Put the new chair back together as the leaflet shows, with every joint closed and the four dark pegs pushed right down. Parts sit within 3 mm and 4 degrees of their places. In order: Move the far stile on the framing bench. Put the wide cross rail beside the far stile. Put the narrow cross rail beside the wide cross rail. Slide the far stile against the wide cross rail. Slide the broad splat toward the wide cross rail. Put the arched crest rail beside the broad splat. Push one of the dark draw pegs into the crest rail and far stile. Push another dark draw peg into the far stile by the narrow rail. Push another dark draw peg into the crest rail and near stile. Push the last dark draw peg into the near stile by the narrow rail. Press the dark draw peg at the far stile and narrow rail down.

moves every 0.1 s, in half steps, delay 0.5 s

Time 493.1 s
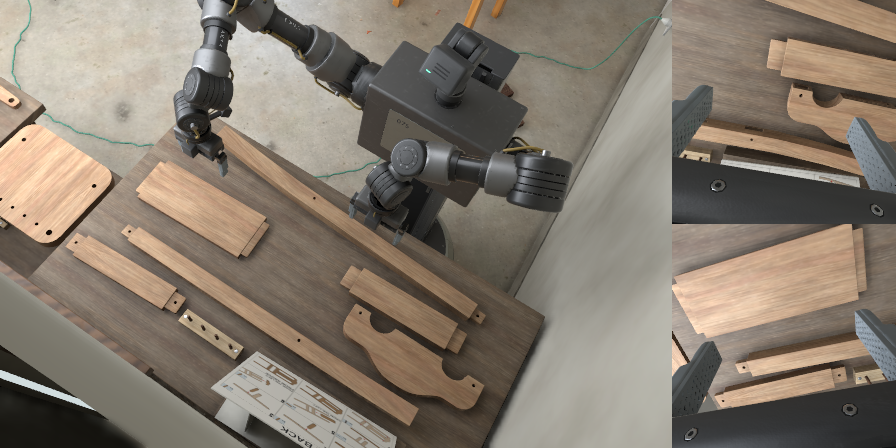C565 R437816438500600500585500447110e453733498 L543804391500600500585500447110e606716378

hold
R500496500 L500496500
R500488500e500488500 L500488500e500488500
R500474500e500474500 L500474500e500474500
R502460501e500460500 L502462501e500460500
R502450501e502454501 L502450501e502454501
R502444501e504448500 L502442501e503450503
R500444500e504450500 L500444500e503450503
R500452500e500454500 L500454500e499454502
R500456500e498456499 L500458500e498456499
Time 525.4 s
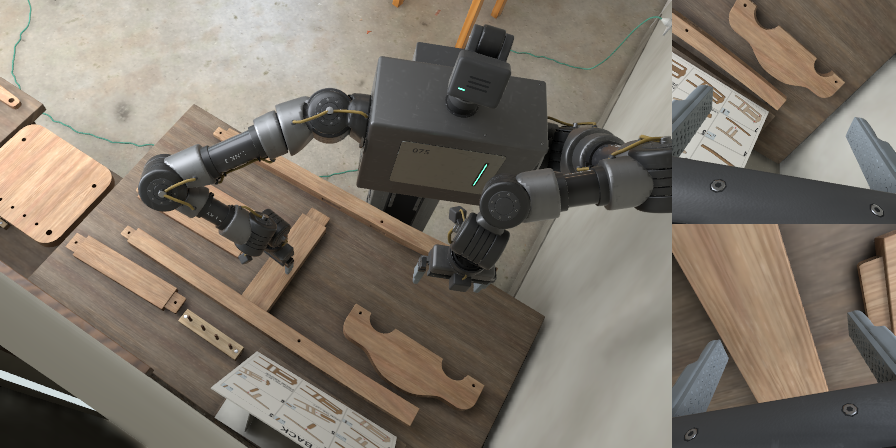C565 R476871394500600500425500566096e422767407 L572761344500600500599500488110e634673359

R395484491499542502500
R395484491500540500500
R394482488500542500500
R394482488500542500500
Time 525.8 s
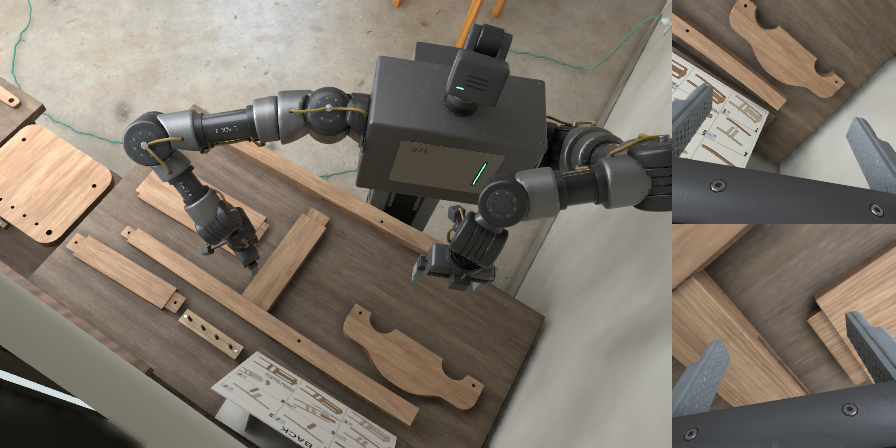C565 R456868392500600500446500584096e418759425 L572761344500600500599500488110e634673359

R395482491501542503500
R395484491501540503500
R397484490499540502500
R396484489500542500500
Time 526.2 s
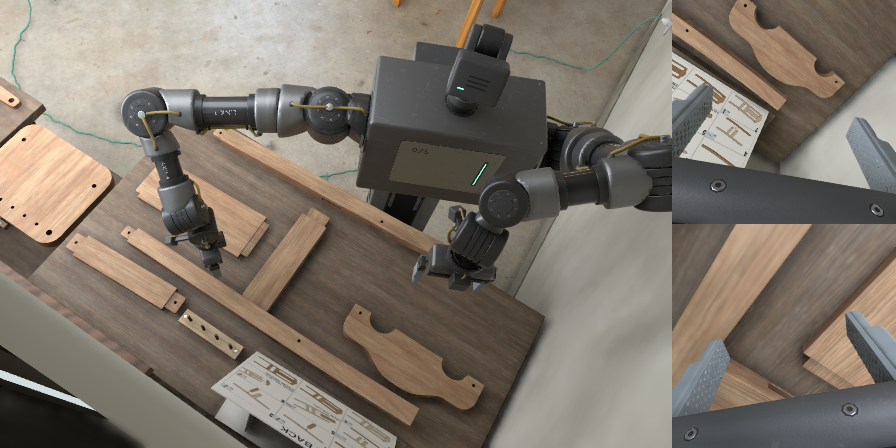C565 R438865391500600500468500595096e417755433 L571761344500600500599500488110e634673359

R396482489500542500500
R396482489500542500500
R397482490499540502500
R401484491501538503500
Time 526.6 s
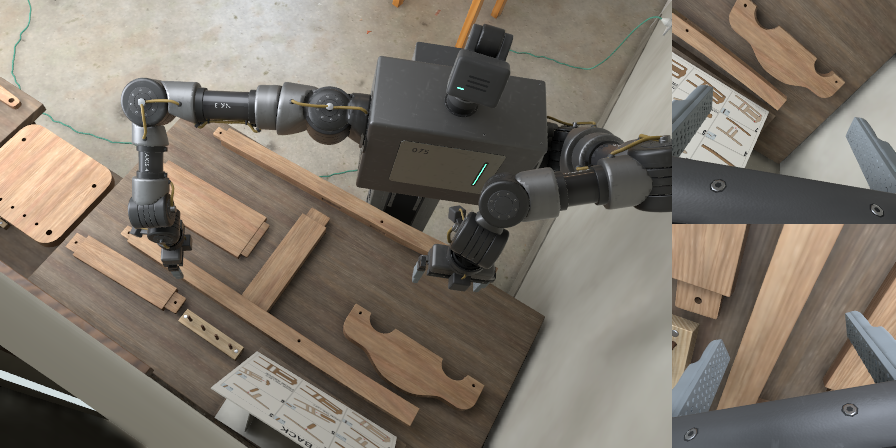C565 R415861389500600500499500600096e417753436 L572761344500600500599500488110e634673359

R416486491501532503500e502504451
R440490493502524501500
R463492495499514502500
R485498500
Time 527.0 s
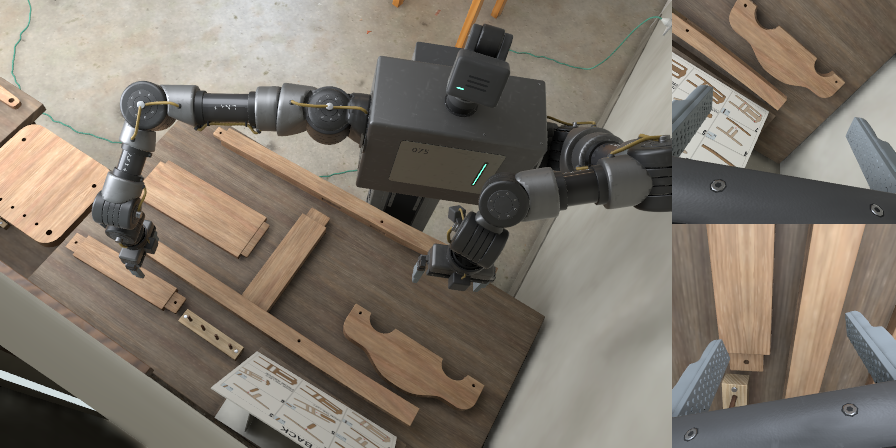C565 R394858387501600500528500596096e417754431 L571761344500600500599500488110e634673359

R496498500499502502500
hold
hold
R502522501500500500493
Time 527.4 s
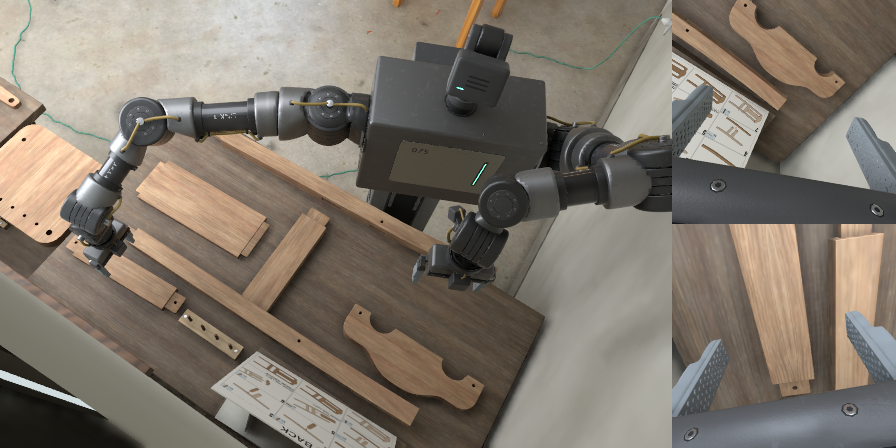C565 R379855385501600500546499589096e418755422 L571761344500600500599500488110e634673359

R502546501
R500572500
R501584498
R501584498502502501500
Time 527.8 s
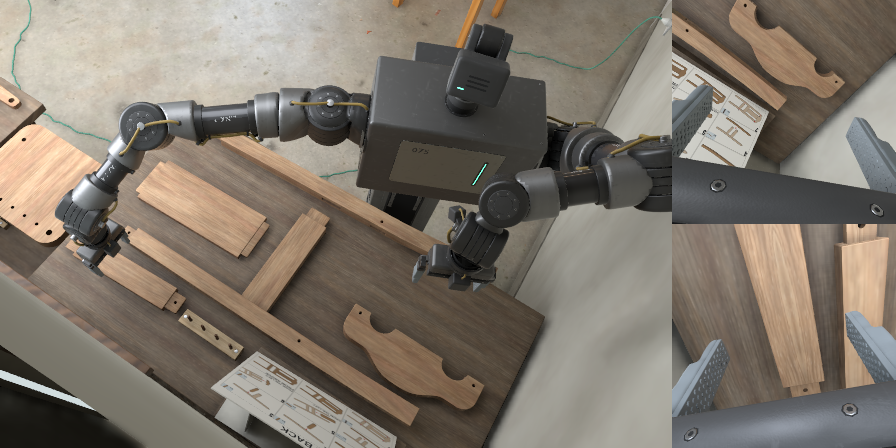C565 R378855385500600500548500588096e418755422 L572760344500600500599500488110e634673359

R501576498
R500566500
R502558501
R500548500
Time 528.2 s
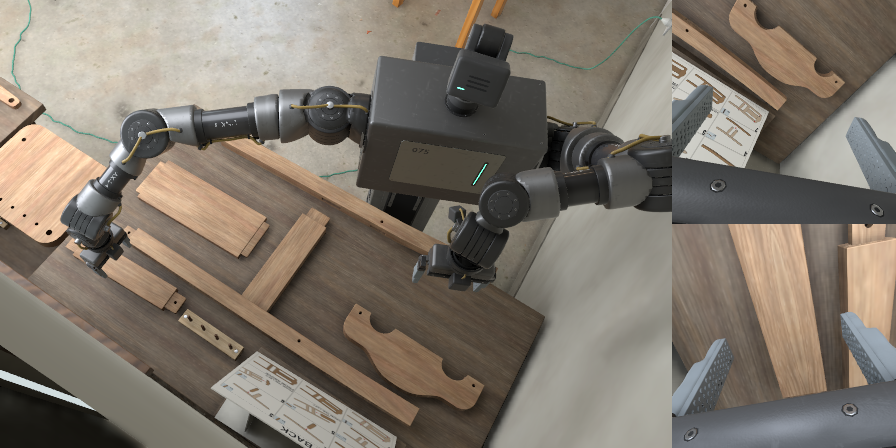C565 R378865385500600500548500588089e419761417 L572761344500600500599500488110e634673359

R500542500
R500526500
hold
hold
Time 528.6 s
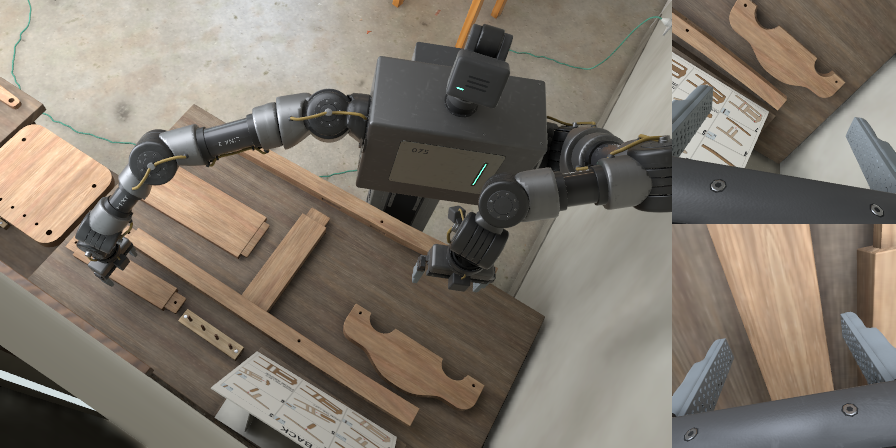C565 R378880385500600501549499587089e422772410 L571761344500600500599500488110e634673359

R499498502500500500466
hold
R500500500
hold
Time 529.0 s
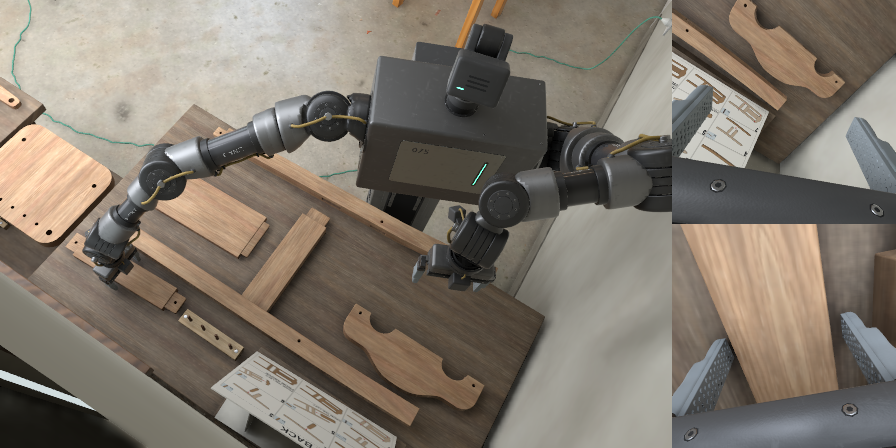C565 R378887385500600501549499587089e424777408 L571761344500600500599500488110e634673359

hold
hold
R503496499
R503474499
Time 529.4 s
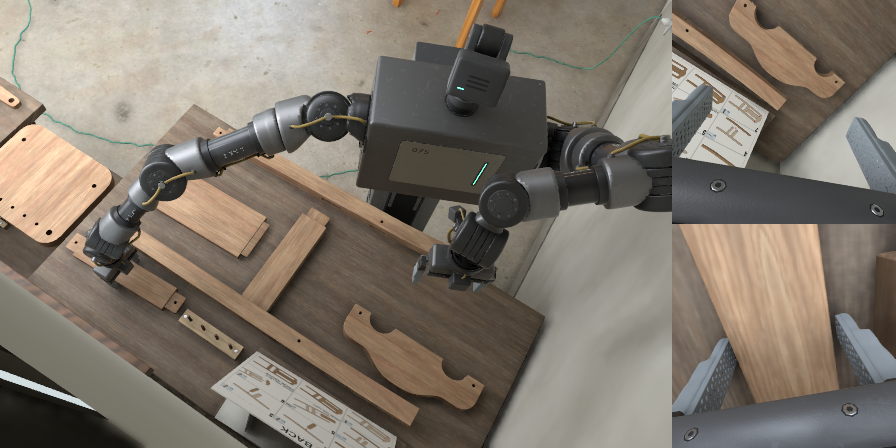C565 R378886385500600501549499587070e424777407 L572761344500600500599500488110e634673359

R500448500
R501424503
R514416502498498499500
R545434502498486499500
R577460504500472500500
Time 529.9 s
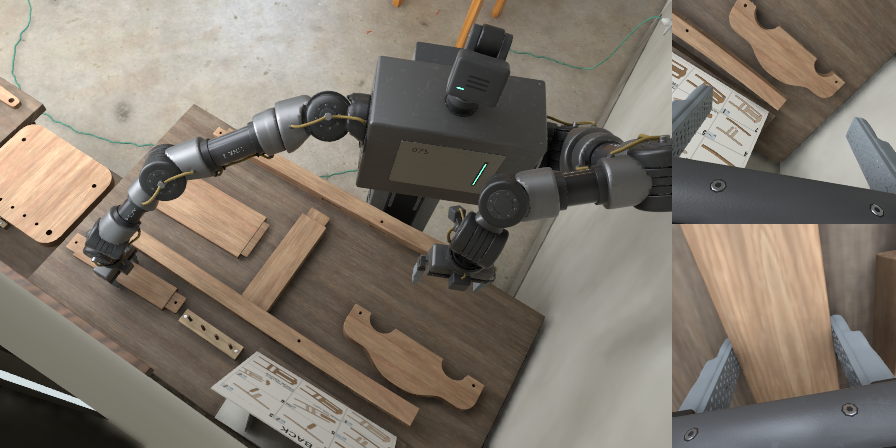C565 R378886385500600501549499587070e424776408 L571761344500600500599500488110e634673359

R603486504500462500500
R617496504501458498500
R623500504499458497500
R625502505499458497500
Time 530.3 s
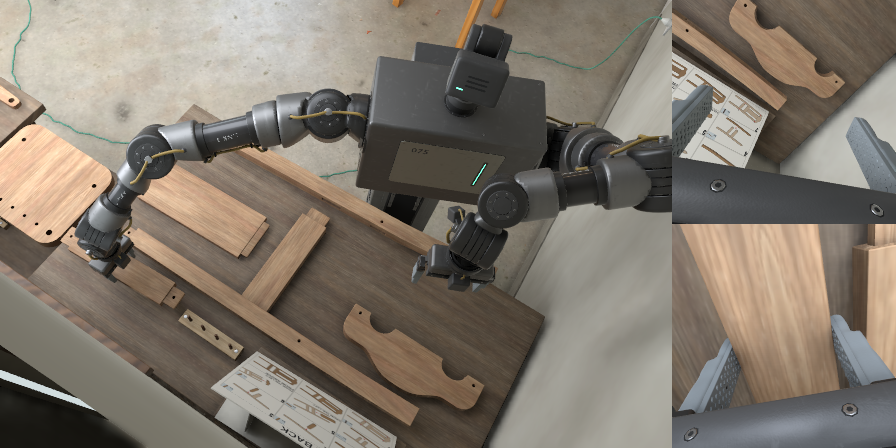C565 R381872385500600500546500589070e419763417 L571761344500600500599500488110e634673359

R624502507499458497500
R623502504501456498500
R622502506501456498500
R623502504501458498500e500504476
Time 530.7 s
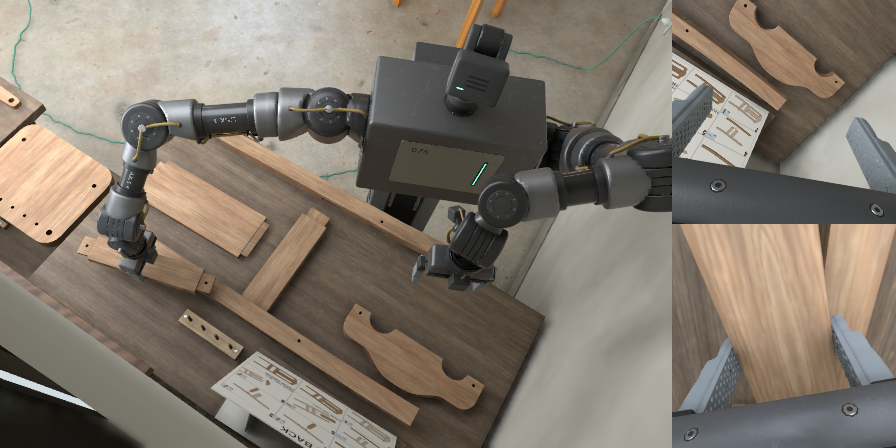C565 R402871386499600501520500598070e417758427 L571761344500600500599500488110e634673359

R622502506501458498500
R624500502501458498500
R622502506501458498500
R622502506501458498500
